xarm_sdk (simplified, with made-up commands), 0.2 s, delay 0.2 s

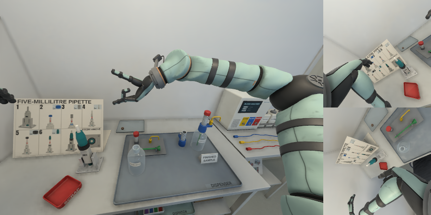R 518 -50 428, 20 97 11, 11 9 -99, 61, tips 13 -11 103, 13 89 104, 5 37 62. L 479 191 392, 0 0 -100, -100 0 0, 81, tips 12 31 89, 18 -110 90, 3 -111 91. Base. Head -25 18. Camera 181 -39 542, 79 -40 -47, -41 -91 8
right.set_servo_cartesian([518.4, -50.2, 427.9, -83.7, -5.2, -11.9])
right.set_gripper_position(641)
right.move_thumb(12.8, -10.6, 103.2)
right.move_index(13.1, 88.9, 103.9)
right.move_middle(5.2, 36.7, 62.2)
left.set_servo_cartesian([479.3, 191.1, 391.9, -180.0, -0.2, -90.0])
left.set_gripper_position(850)
left.move_thumb(12.4, 31.2, 89.3)
left.move_index(17.8, -109.9, 89.8)
left.move_middle(3.3, -110.6, 90.7)
base.move(0.0, 0.0, 0.0)
head.move(-24.9, 18.2)

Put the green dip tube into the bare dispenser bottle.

right.set_servo_cartesian([587.5, -93.9, 412.0, -78.0, 63.8, -50.3])
right.move_thumb(12.6, -10.3, 103.3)
right.move_index(12.3, 89.0, 104.2)
right.move_middle(5.4, 36.3, 62.6)
left.set_servo_cartesian([479.2, 191.2, 391.9, -179.9, -0.2, -90.0])
left.move_thumb(12.6, 31.4, 89.1)
left.move_index(17.8, -109.8, 89.6)
left.move_middle(3.3, -110.8, 90.6)
base.move(0.0, -0.1, 0.0)
